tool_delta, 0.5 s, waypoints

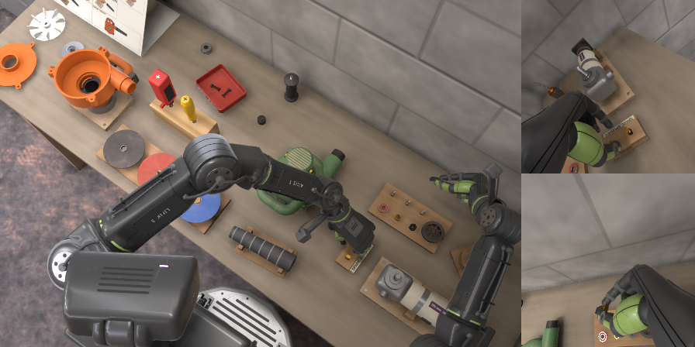R 361 1142 410, -66 63 41, 74 41 54, 0, tips 15 35 124, 16 56 125, 7 45 63, -10 43 56, -22 42 51. L 158 1279 291, 0 100 1, -78 0 62, 12, tips 15 -28 125, 15 -65 125, 7 -44 74, -10 -41 66, -21 -39 59. Base. Camera 1363, -5 93 36, 100 5 0

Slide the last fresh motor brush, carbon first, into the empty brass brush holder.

R530433587512517552499t501512496i502488495m500499501r500500500l500500500 L501500500500500500501t500500500i501499500m500500500r500500500l500500500 B500500500
